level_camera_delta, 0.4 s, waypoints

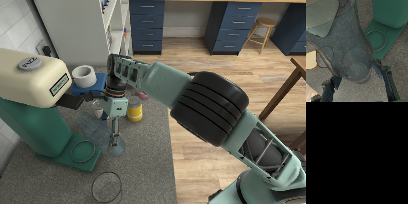R -158 572 325, -22 87 -44, -57 25 78, 80. Camera 693, 2 74 67, 100 -2 0

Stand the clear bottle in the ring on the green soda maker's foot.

R487500504500499499488
